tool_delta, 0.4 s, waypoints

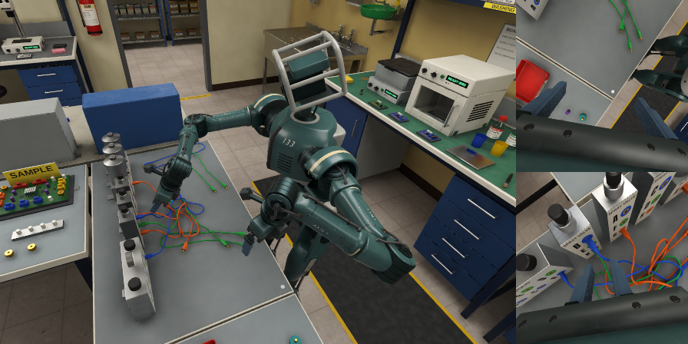R -344 770 757, -54 84 0, 0 0 100, 27. L 32 648 523, -18 97 19, 71 -1 70, 110. Base. Camera 940, 2 62 78, 100 -3 0

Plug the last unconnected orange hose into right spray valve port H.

R516620511472498542500 L501501500501500500500 B501500500
